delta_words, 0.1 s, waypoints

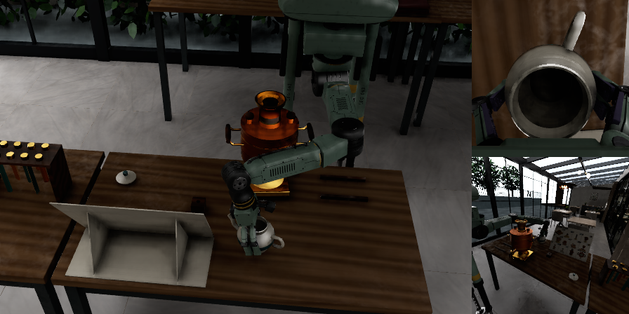R 60 1179 1035, 25 97 -5, -18 0 -98, 111. Base. Camera 1243, 0 64 77, 100 0 0

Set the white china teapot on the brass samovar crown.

R up 11 close 10 B500500500
